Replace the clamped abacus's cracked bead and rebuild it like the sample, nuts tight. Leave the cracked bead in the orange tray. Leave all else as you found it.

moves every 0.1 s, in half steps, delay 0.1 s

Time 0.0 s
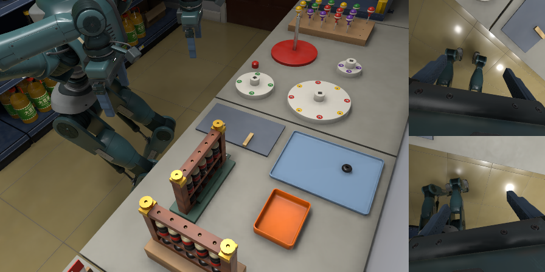C546 R439632411500600500488500401110e370589385 L486645487500600500488500401110e479607559

hold
R500494500 L500494500
R500480500e500482500 L500480500e500482500
R500466500e500466500 L500466500e500466500
R500462500e500460500 L500462500e500460500
R500468500e501464498 L500470500e500466500
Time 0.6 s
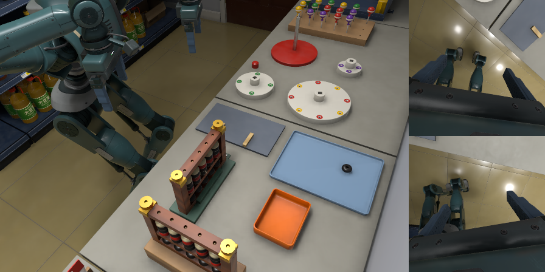C546 R439625411500600500488500401110e370583385 L486638487500600500488500401110e479601559

R500482500e501480498 L500482500e500480500
Re500494500
hold
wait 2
R500500500
R501502498502504501500
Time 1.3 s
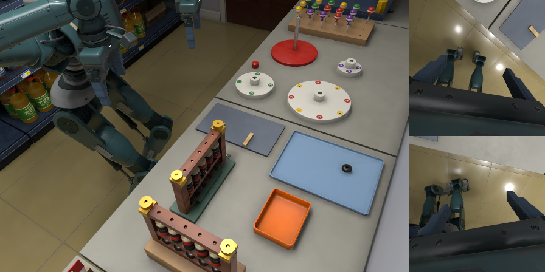C546 R439623411500600500488500401110e370581385 L486636487500600500488500401110e479598559

R501504498503510499500e500510496
R501506498505518498500e498520490
R503508497508524497500e498524490
R506510496510528498500e500528489
R507512499510532498500e502534486
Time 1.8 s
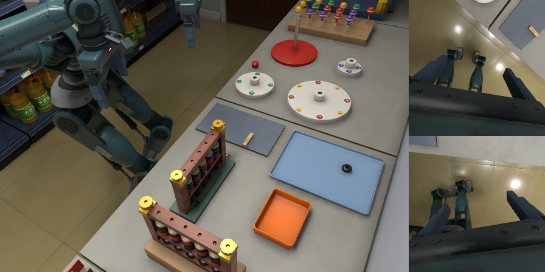C546 R439625411501600505473505404110e370586383 L486636487500600500488500401110e479598559

R509514500512538499500e506542483
R511518500514542502500e510544483
R514520504516546503500e514546484
R518520508515548505500e519550482
R521520512516550507500e527550484
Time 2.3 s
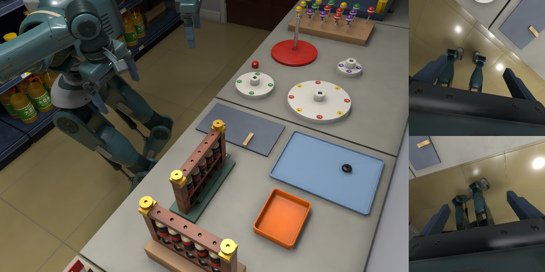C546 R442630411505599516438516423110e373598378 L486636487500600500488500401110e479598559

R523522517517550510500e531550485
R528522521517552512500e539550487
R532520527513552515500e547546488
R534518533512550517500e554542492
R535514535510550518500e557538495
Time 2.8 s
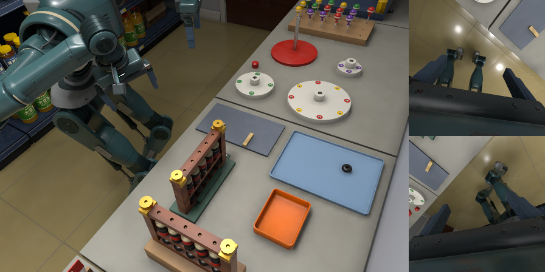C546 R450635417505596528408515464110e385612375 L486636487500600500488500401110e479598559

R536512538506548520500e563528498 Le500498500
R534510542504548521500e565516501
R537506545500548520500e570510505 Le499500502
R534504546498546519500e567504506
R531500543494544517500e566496510
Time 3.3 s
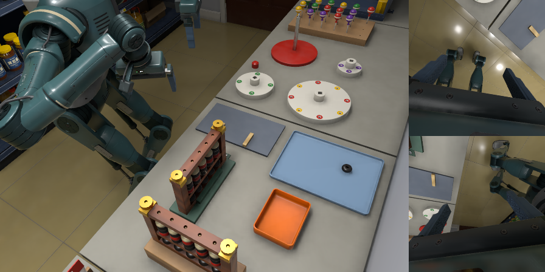C546 R460638428500595530400498509110e403616376 L486636487500600500488500401110e479598559

R528498541490544517500e567488513
R526498540487542514500e563486515
R523496537486540511500e557480519 Le500498500
R521496531485538509500e552474521
R520494529484538506500e546470521
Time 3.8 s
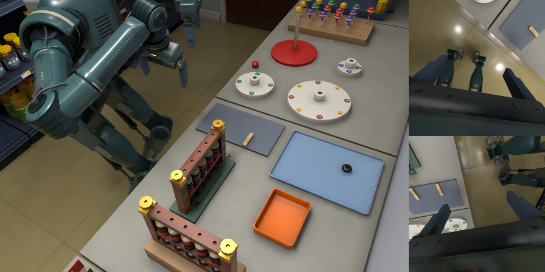C546 R467638439497598520413488548110e420611381 L486636487500600500488500401110e479598559

R517494525485534504500e539470520
R512494521486530502500e533472519
R512494517487528501500e526474516
R511494514487524499500e525476518
R508496510489520500500e518482513
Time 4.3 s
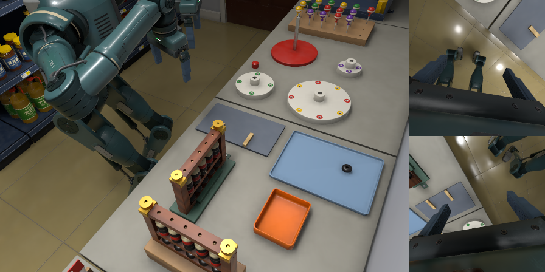C546 R472636445499600505434496575110e429604386 L486636487500600500488500401110e479598559

R506498507492516499500e513486510
R505496504495510498500e507486508
R501498503496504498500
hold
hold
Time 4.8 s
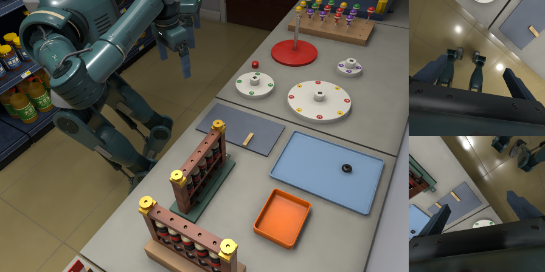C546 R472635446500600500441500580110e431601388 L486636487500600500488500401110e479598559

hold
R500500500500500500460 L496502505500504500460
R500500500500502500460 L493504510500510500460e500494515
R500500500500500500460 L486506520500520500460e498486523
R499500502500500500460 L481506529500528500460e499492530
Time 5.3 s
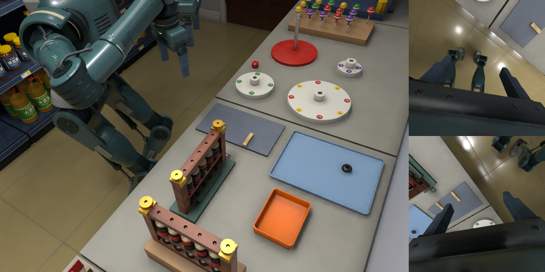C546 R472635446500600500441500581088e431601388 L484637490500600500480500402086e479596562

R500504509500504500460 L479508532500532500460
R499508522500508500467 L478510534500534500500
R496516542502516501500 L475510535500534500500
R497522560502522501500 L475510535500534500500
R496526566499524502500 L475510535500534500500
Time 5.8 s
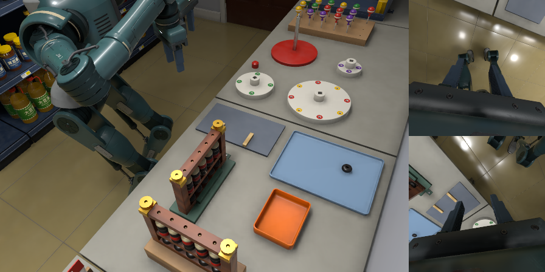C546 R472639455500600500451500587046e437601391 L478639499500600500450500414046e480599572

R495524566499524502500 L477510536502534501500
R496518549502520501500 L475510535502536501500
R498512530503512499500 L475510535499534502500
L476510533500532500500
R500500504 L480510530500530500500
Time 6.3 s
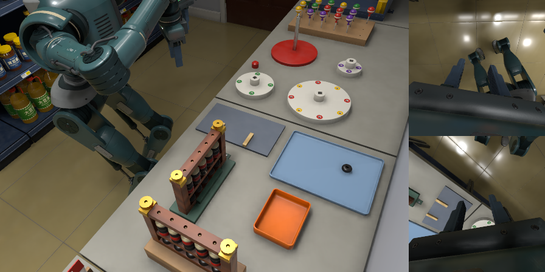C546 R471643466500600500464500593046e444601398 L471642509500600500424500435046e479603581

R500500500500500500500 L486506522500522500500
L492504514502520501500e496494514
L495502506502544501500e494476508
L497500501500570500500e497486503
L500500500500584500500
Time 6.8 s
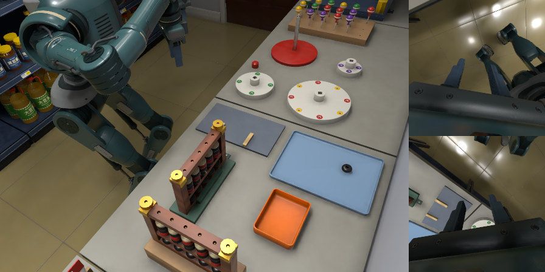C546 R471643466500600500464500593046e444600398 L469643512500600500403500477046e478601585

L501500498500588500500
L501500498500586500500e498490499
L500500500500586500500
L501498503501588498500e499498502
L502500501500582500500
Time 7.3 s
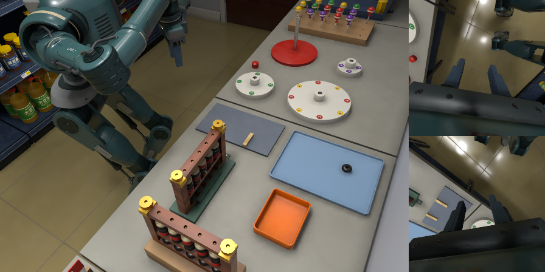C546 R471643466500600500464500593046e444600398 L469643512500600500413500550046e478602585

L500500500500550500500
hold
L500500500500502500500
hold
hold
hold
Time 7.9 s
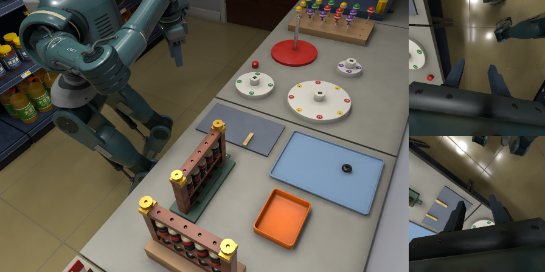C546 R471643466500600500464500593046e444600398 L469643512500600500427500568046e478603585

B505497493
B514492482
B525486469
B534480458
B541475448
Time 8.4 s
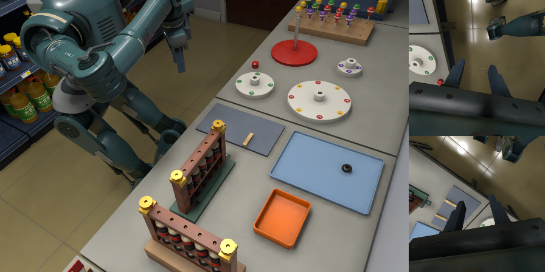C546 R477643448500600500474500597046e443600386 L479643494500600500434500575046e493603569

B546472440
B550469434
B553466430
B555465429
B554466430
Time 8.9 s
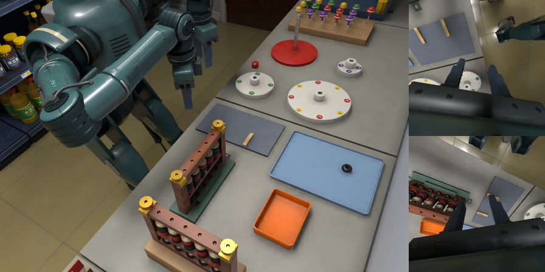C546 R483643408500600500498500600046e434600353 L496643452500600500453500589046e529603517

B551468433
B547471438
B541475446
B534480456
B526485467
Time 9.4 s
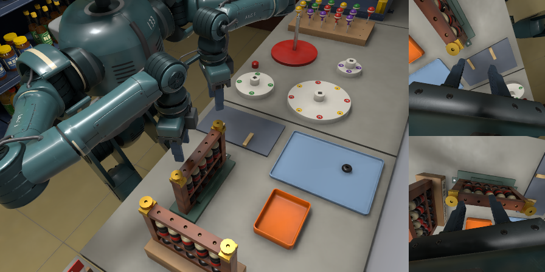C546 R479643367500600501521499598046e419601327 L502643407500600500476500597046e549603465

B516490478
B507496491
hold
hold
hold
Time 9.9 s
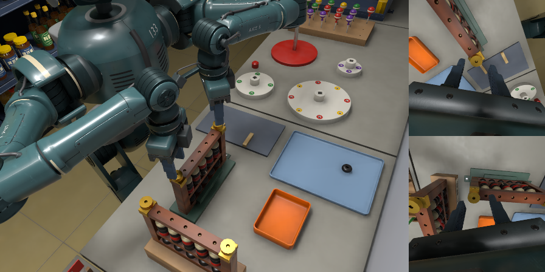C546 R478643363500600500524500597046e416601322 L502643402500600500478500598046e551603456

hold
hold
hold
R502500501 L500500500500504500500
R503500499 L500500500500510500500
L500500500500516500500
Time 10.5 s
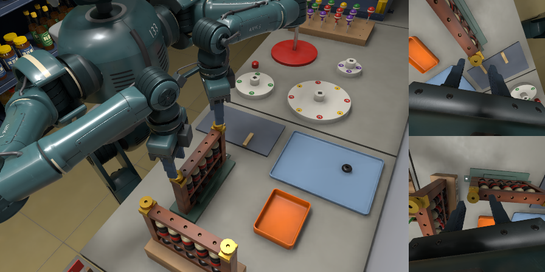C546 R478643363500600500524500597046e416600322 L502643402500600500480500598046e551603456

L502500501500520500500
L501500498500518500500e501496503
L501500498500514500500
hold
Le499492502
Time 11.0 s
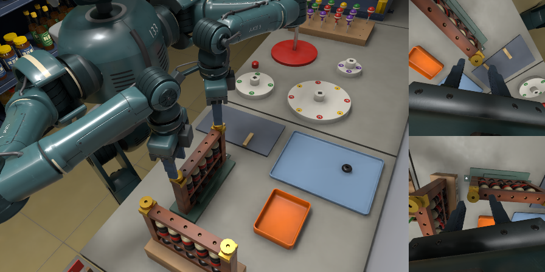C546 R478643363500600500524500597046e416601322 L502643402500600500495500600046e551603456

hold
hold
hold
hold
R499504497500504500489 L500504500500504500489
R498512495500510500500 L500508500498512499500
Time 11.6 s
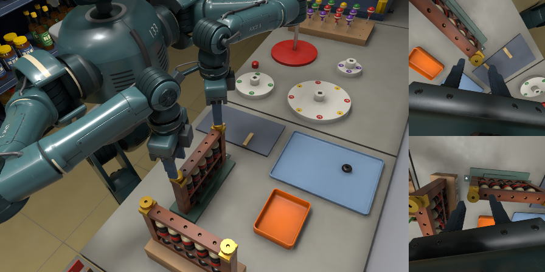C546 R478644362500600500526500597038e416601322 L502644402500600500498500600041e551602456

R494524493500520500500 L501516498500522500500
R494532493500524500500 L501522498500528500500
R496530494500520500500 L501526498500530500500
R499522497500512500500 L501526498500530500500
R500510500 L500522500500522500500
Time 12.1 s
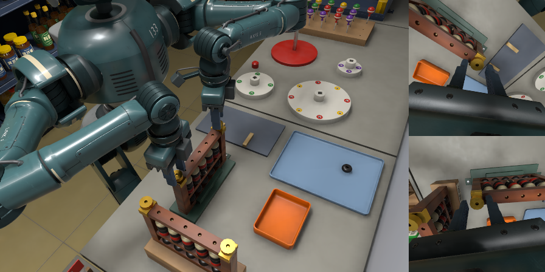C546 R477651361500600500541500591035e414604322 L502650401500600500524500597035e551606456

L500518500500514500500
hold
hold
hold
R500500500500500500477 L500500500500500500477
hold
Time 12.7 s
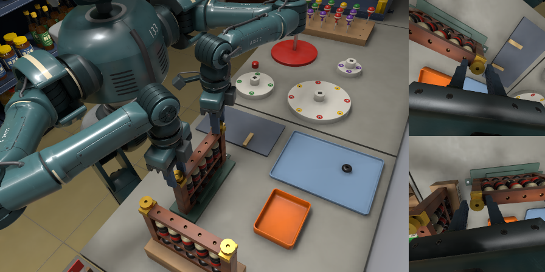C546 R477651361500600500541500591035e414604321 L502651401500600500528500596035e552608456

hold
hold
hold
hold
R500500500500478500500 L500500500498476499500
R500500500500436500500 L500500500500434500500
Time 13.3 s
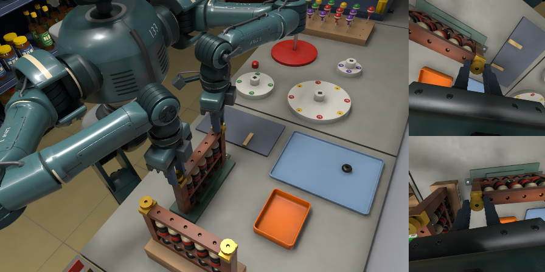C546 R477651361500600500539500592026e414604321 L502651402500600500526500597025e552608456

R500500500498406499500 L500500500500408500500
R500500500498398499500 L501500498500398500500e497480501
R500500500498398499500 L499500497500396500500
R500500500498398499500e502502501 L499500497500396500500
R500500500498396499500 L499500497500396500500
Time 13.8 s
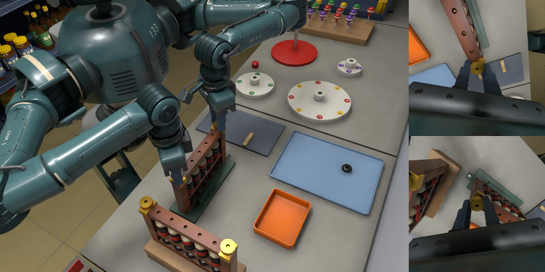C546 R477651361500600500454500589024e415607321 L502651402500600500441500581024e551604457

R500500500498398499500 L501500498500398500500
R500500500498398499500 L501500498499398502500
R500500500498398499500 L501500498498396499500
R500500500498398499500 L502500496500396500500e497480501
R500500500499396497500 L502500496500398500500
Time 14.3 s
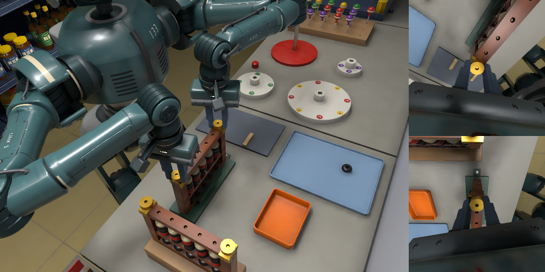C546 R477651361499600500401499511024e415609321 L502651402500600500400500496024e551601458

R500500500499396497500 L502500496498398499500
R499500502500398500500e502500501 L502500496498396499500
R499500502498398499500 L502500496498396499500
R500500500499398497500 L503500497498396499500e497482503
R500500500500398500500 L503500497498398499500
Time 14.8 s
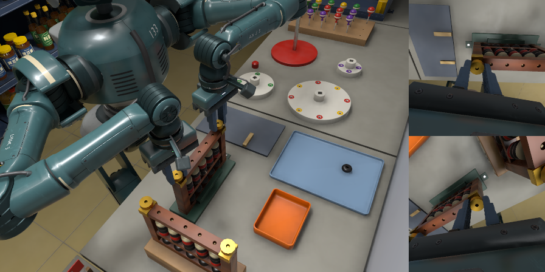C546 R477651361500600500435500424024e416610321 L502651402500600501448500415024e550597458

R500500500500398500500 L503500497498398499500
R500500500500398500500 L503500499498396499500e496478505
R500500500500398500500 L503500499498396499500
R498500499498420499500 L503500499500420500500
R498500499498462499500 L503500499500462500500
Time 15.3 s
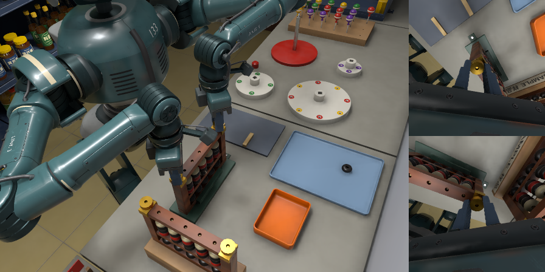C546 R477651361500600500525500403024e416613321 L502651402499600500540501408024e549592459

hold
R500500500500500500500
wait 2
R498500499500500500510 L503500499499500497510
R498498499 L503498499
hold
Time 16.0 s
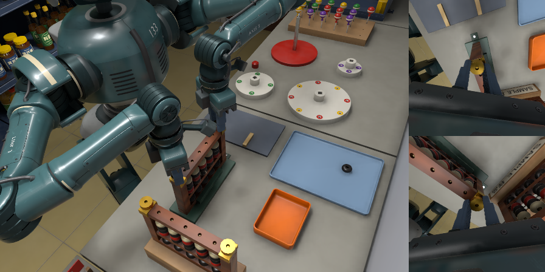C546 R477651361500600500534500406024e416613321 L502651401500600500549500413029e549592459

R500498500500508500500 L500500500500510500500
R500498500500548500500 L499500502500548500500
R500500500500588500500 L500500500500588500500
R500500500502606501500 L500500500500606500500e502514496
R500500500502608501500e497486501 L500500500500608500500
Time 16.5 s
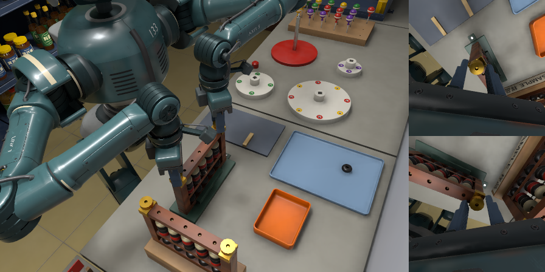C546 R477650361500600500489500401034e416612321 L502651401500600500505500400034e550594459

R500500500500610500500 L500500500500610500500
R500500500500610500500 L502500501501610498500e502516495
R500500500502610501500 L500500500501610498500
R500502500502610501500 L498502499500610500500
R500502500502610501500 L500502500500610500500
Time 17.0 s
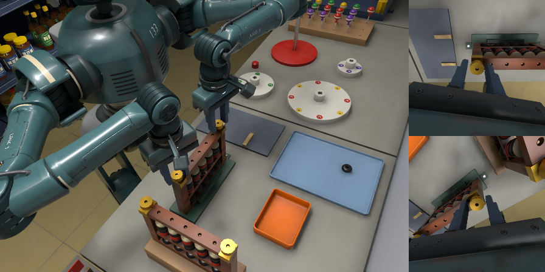C546 R477650361500600500409500460034e415609321 L502651402500600500416500445034e551600458

R500500500500608500500 L500500500500608500500e501510498
R500500500500608500500 L500500500501608498500
R500500500500610500500 L500500500501610498500
R500500500500610500500e497484501 L500500500500610500500
R500500500502610501500 L500500500500610500500
